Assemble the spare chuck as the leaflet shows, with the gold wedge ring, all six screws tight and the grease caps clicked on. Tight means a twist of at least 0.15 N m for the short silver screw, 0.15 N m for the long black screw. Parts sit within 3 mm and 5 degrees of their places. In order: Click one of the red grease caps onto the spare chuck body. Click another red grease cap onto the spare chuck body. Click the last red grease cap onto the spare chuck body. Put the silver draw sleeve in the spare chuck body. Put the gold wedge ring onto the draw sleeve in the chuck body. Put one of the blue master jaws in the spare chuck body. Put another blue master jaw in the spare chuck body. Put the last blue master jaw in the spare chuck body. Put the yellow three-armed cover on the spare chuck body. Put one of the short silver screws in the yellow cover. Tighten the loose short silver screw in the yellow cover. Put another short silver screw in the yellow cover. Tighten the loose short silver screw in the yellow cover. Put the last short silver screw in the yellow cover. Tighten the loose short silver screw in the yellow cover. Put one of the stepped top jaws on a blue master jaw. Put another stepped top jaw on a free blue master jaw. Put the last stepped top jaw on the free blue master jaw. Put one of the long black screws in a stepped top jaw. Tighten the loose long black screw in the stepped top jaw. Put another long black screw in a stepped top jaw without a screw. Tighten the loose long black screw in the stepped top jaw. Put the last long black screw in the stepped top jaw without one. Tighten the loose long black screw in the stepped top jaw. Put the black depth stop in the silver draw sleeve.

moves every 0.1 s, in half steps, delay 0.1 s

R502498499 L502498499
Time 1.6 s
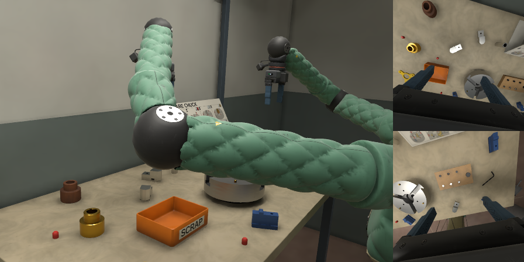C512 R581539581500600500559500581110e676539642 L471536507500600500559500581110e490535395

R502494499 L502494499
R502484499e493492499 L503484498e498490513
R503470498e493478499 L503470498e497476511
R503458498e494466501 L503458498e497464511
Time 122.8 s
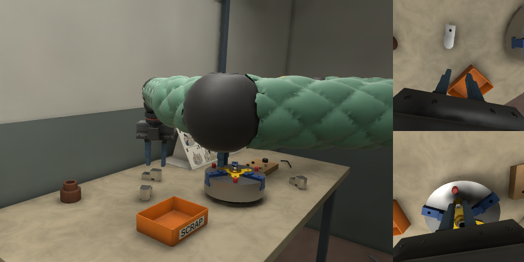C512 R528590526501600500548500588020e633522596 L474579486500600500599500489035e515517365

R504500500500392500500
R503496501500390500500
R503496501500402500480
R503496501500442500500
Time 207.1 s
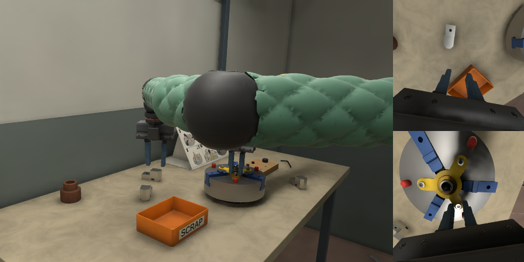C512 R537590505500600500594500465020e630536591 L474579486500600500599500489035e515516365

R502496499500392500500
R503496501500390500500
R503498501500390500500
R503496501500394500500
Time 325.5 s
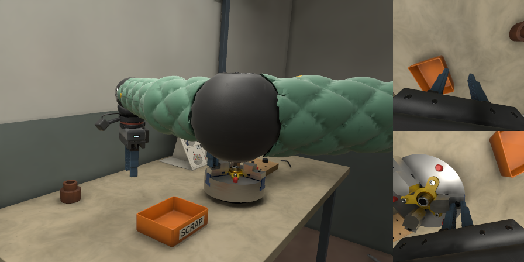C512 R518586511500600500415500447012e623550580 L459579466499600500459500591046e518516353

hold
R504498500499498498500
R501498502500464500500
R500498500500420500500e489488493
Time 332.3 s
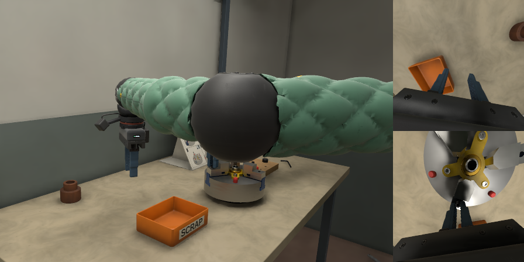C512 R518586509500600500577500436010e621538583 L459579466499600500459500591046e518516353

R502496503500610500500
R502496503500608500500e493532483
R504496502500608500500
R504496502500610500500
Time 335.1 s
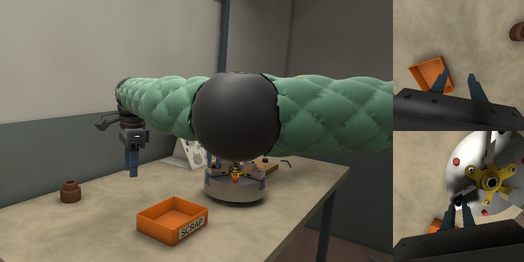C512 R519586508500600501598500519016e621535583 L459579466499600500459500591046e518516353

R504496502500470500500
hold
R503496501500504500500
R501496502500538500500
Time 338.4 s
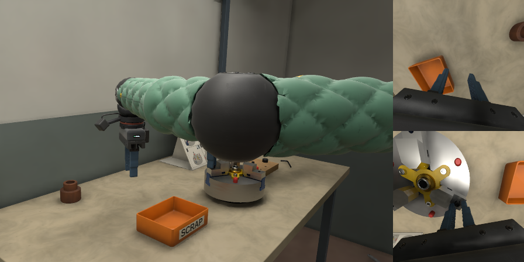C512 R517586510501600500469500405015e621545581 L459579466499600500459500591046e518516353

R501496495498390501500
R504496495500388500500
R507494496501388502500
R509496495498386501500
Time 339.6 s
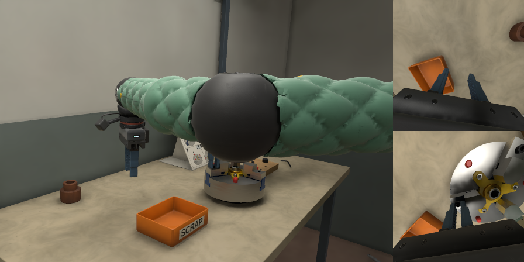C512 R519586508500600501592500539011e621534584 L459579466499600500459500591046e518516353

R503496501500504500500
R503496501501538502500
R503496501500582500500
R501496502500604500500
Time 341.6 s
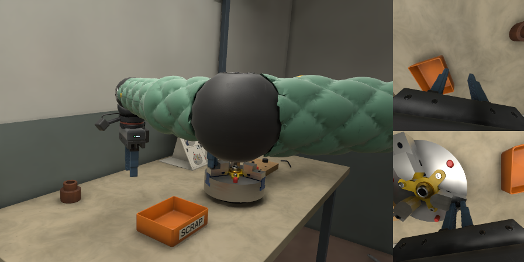C512 R518586510501600500440500420012e622547581 L459579466499600500459500591046e518516353

R504498500498570501500
R503498501498566501500
R503496501500542500500
hold
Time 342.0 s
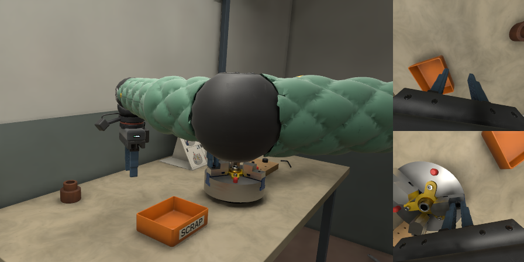C512 R519586510500600500410500457012e623550580 L459579466499600500459500591046e518516353

hold
hold
R502498499498500501514
R502498499498500501505
hold
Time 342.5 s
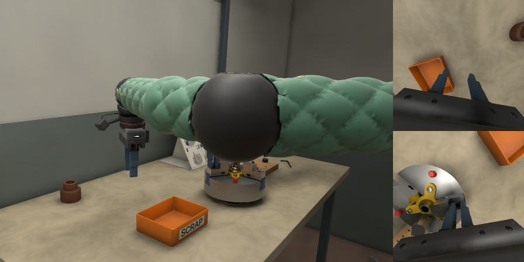C512 R519586510500600499408500460015e623550580 L459579466499600500459500591046e518516353

hold
R505496501
hold
hold
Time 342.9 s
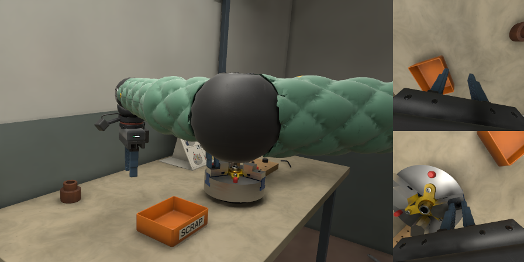C512 R518586510500600499409500460016e623551580 L459579466499600500459500591046e518516353

hold
R503480501
R504466502500498500500e490472499
R509458508500494500500e493452508
R516460521502486499505e502456515
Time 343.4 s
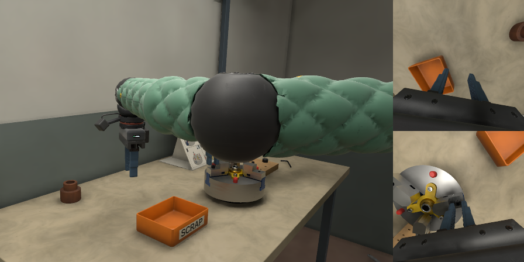C512 R518583510500600499409500459016e622548581 L459579466499600500459500591046e518516353

R530468545502468499500
R545478571500452500504
R557488592498440501500
R564494600500432500500
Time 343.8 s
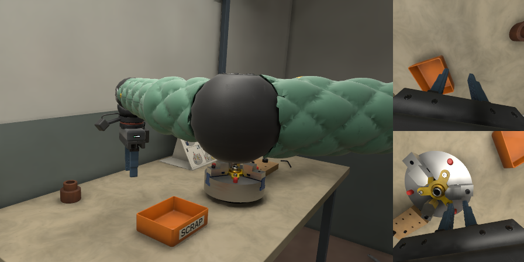C512 R524577519500600500420500440021e629540589 L459579466499600500459500591046e518516353

R565498601500430500500
R565500601500428500504
R566504600500428500500
R565506599500430500500
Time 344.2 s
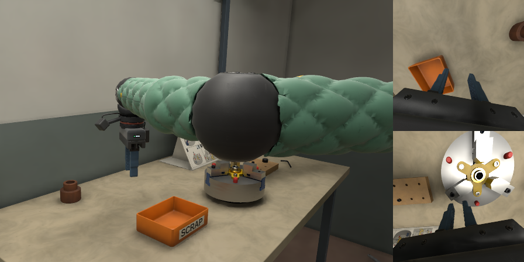C512 R537577542500600500461500408024e647538604 L459579466499600500459500591046e518516352

R566508603500430500500
R563510602500430500504
R564516604502428499500
R565522601500430500500
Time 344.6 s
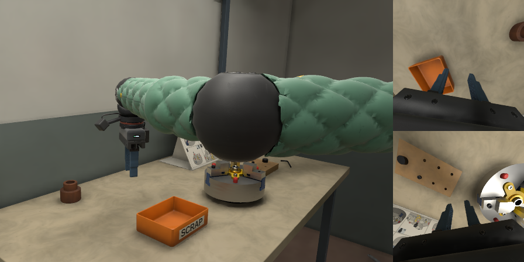C512 R550579564500600500512500401028e666537614 L459579466499600500459500591046e518516352

R562528596500432500500
R560538593500434500504
R550550575500446500500
R540562562500458500500
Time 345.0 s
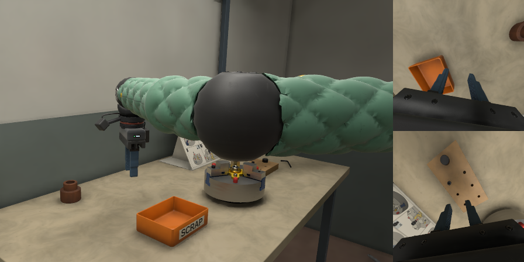C512 R563586585500600500560500420032e685537621 L459579466499600500459500591046e518516352

R524554535500474500500
R511536515
R505518504501498502500
R503504501
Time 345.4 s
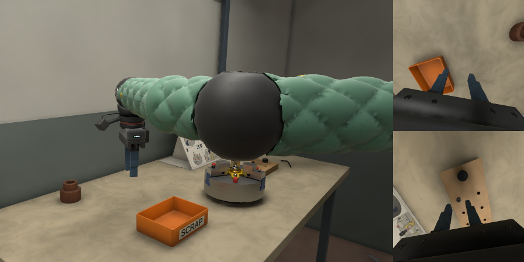C512 R568597594500600499575500434032e693541622 L459579466499600500459500591046e518516352

R502496499500500500500
hold
R503500501
R504508500
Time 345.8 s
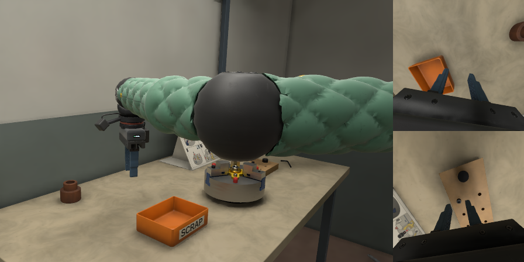C512 R569598594500600500575500434032e693541622 L459579466499600500459500591046e518516352

R504520500
R502530499
R502534499500502500500
R502526499
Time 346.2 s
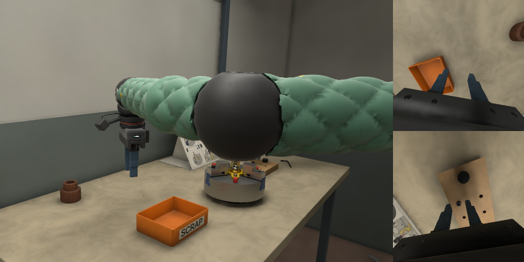C512 R569603594500600500575500434032e693543621 L459579466499600500459500591046e518516352

R503516501
hold
hold
R503496498500500500468
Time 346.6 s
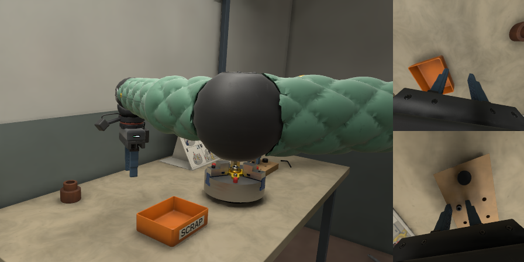C512 R569607594500600500575500434032e693545621 L459579466499600500459500591046e518516352

hold
hold
hold
R503496501
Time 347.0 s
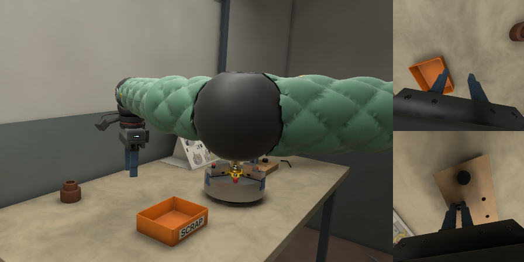C512 R569607593500600500575500434012e693545621 L459579466499600500459500591046e518516352

R503486501
R503474501e486488499
R503456501
R503444501
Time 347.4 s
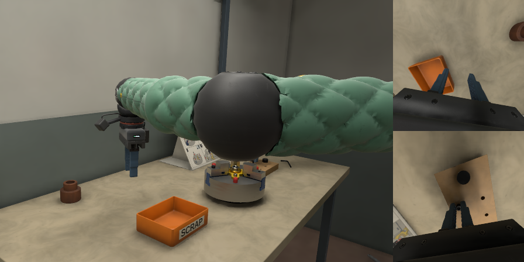C512 R569605593500600500575500434012e693543621 L459579466499600500459500591046e518516352

R503450501
R503466501
R503484501
hold
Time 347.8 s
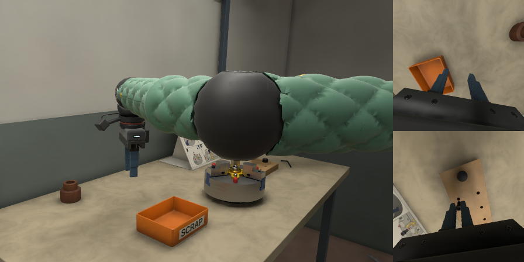C512 R569595593500600500575500434012e693539622 L459579466499600500459500591046e518516352

hold
R502480496
R502460492
R499438470
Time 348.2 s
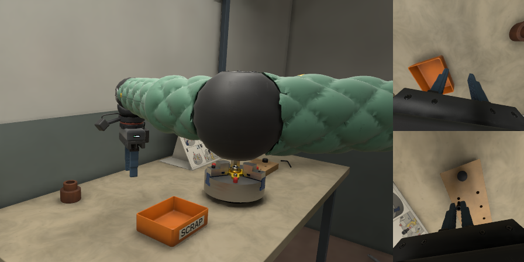C512 R569593593500600500575500434012e693538622 L459579466499600500459500591046e518516352

R495426443500498500500
R489442412
R484460387
R484476378499498498500
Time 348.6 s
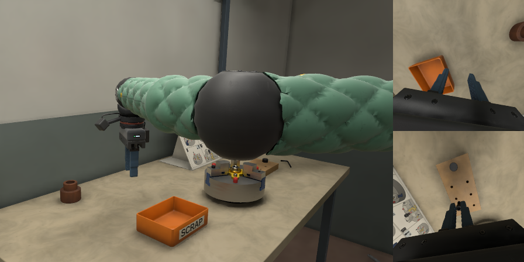C512 R567580582500600500575500434012e687534622 L459579466499600500459500591046e518516352

R484480378
R485480377500498500500e421500474
R487480376e419500470
R485480377498498501500e416504465
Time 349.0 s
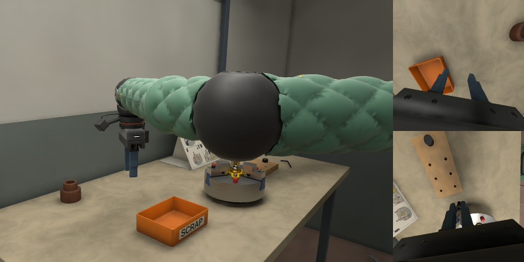C512 R563576555500600500576500435012e672534617 L459579466499600500459500591046e518516353

R485480377498496501500e413506460
R485480377e410504455
R485484380500498500500e410504450
R487496388e416508449
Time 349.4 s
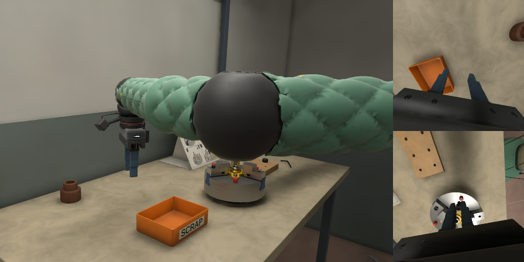C512 R559572528500600500577500436012e655533609 L459579466499600500459500591046e518516353

R488508399500498500500
R494520437
R499526470
R503518494
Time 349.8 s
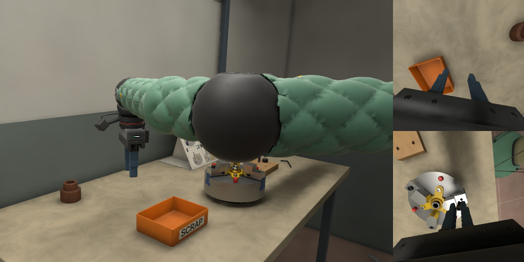C512 R556574507500600501578500437012e640535600 L459579466499600500459500591046e518516353

hold
hold
hold
hold
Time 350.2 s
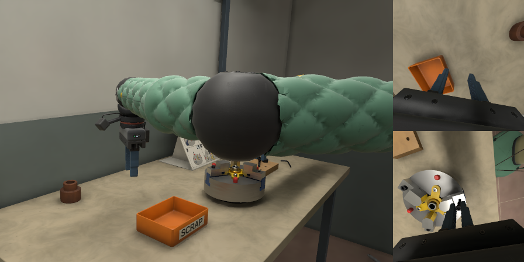C512 R557577506500600500578500437012e640536599 L459579466499600500459500591046e518516353

R503498501
R504502500
R506510499
R506514499
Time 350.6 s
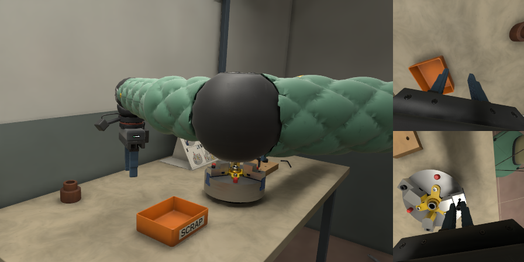C512 R556577506500600500578500438012e640537599 L459579466499600500459500591046e518516353

R503516498498500501500
R503518498
R503522501
R503522501
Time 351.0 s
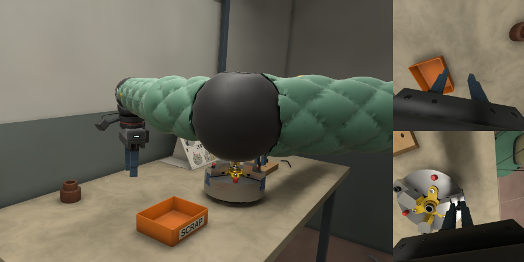C512 R557581506500600500578500437012e641539599 L459579466499600500459500591046e518516353

R503516501
R504508500
hold
hold
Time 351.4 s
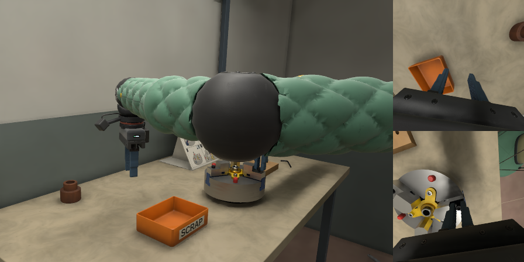C512 R557585506500600500578500437012e641541599 L459579466499600500459500591046e518516353

R504500500500546500500
R505500497500592500500
R505500497500608500500
R503500498500610500500
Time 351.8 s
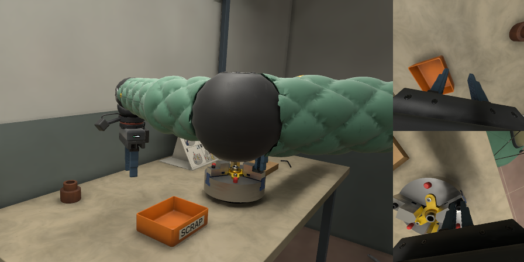C512 R557585506500600500553500415012e641543599 L459579466499600500459500591046e518516353

R502500496500612500500
R502500496500610500500
R501500497500612500500
R501500497500612500500
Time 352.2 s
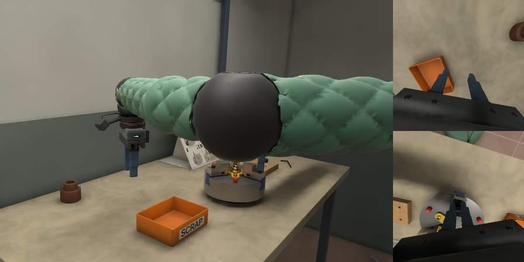C512 R557585505500600500475500403012e641548598 L459579466499600500459500591046e518516353

R501500497500612500500
R499500498500612500500
R499500498500610500500
R500500500500610500500
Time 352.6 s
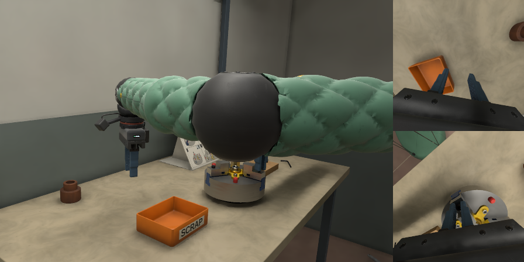C512 R557585504500600500411500454012e641554595 L459579466499600500459500591046e518516353

R500500500500612500500
R500500500500606500514
R500500500500564500504
R502500499500526500500
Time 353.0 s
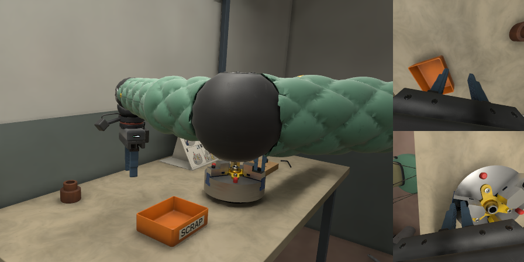C512 R556585504500600500405500531012e640561593 L459579466499600500459500591046e518516353

hold
hold
hold
R504496500498492501500
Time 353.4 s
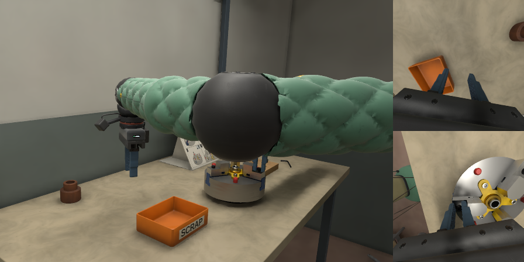C512 R556586504501600500409500542016e640562592 L459579466499600500459500591046e518516353

R506492499498452501500
R505490497500410500500
R505492497501390502500
R508496498500388500500
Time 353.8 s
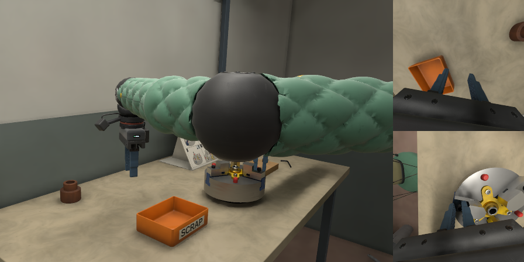C512 R556585504500600500400500509016e640559593 L459579466499600500459500591046e518516353

R510496501500390500500
R509496504498388501500
R507496505498390501500
R506496506500388500500
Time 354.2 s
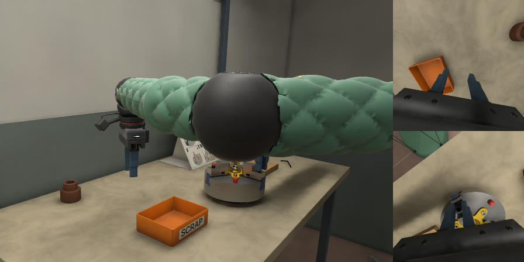C512 R558585504500600500426500432016e641552596 L459579466499600500459500591046e518516353

R506498506500390500500
R503496505500392500500
R500496504500392500500
R500496504498392501500
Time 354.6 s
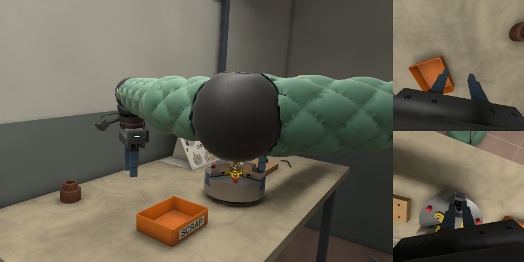C512 R558585505500600500500500400016e641546598 L459579466499600500459500591046e518516353

R500498504498394501500
R499498503500396500484
R498496501500426500500
R500496500500468500500
